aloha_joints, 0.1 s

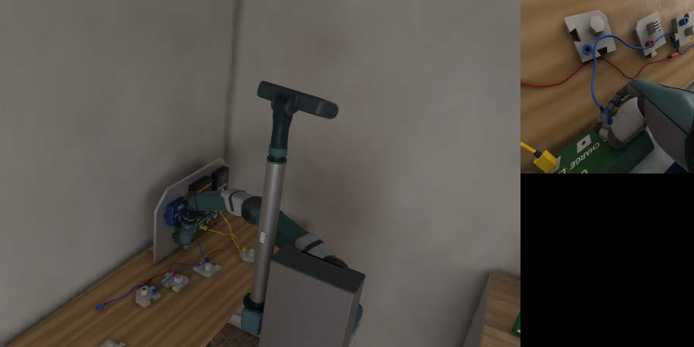R joints -73 73 43 51 -123, 306 690 872, 63 34 -70, -72 -8 -69, 3, tips 22 35 106, 18 59 109, 6 45 62. Torso joints 671. Base. Camera -1125 -302 2020, 81 40 -42, 48 -87 11
[-1.277, 1.272, 0.746, 0.889, -2.145, 0.03, 0.022, 0.035, 0.106, 0.018, 0.059, 0.109, 0.006, 0.045, 0.062, 0.671, 0.000, 0.000, 0.000]

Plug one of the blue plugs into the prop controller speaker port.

[-1.277, 1.270, 0.749, 0.886, -2.144, 0.14, 0.020, 0.026, 0.108, 0.017, 0.068, 0.108, 0.006, 0.044, 0.067, 0.671, 0.000, 0.000, 0.000]
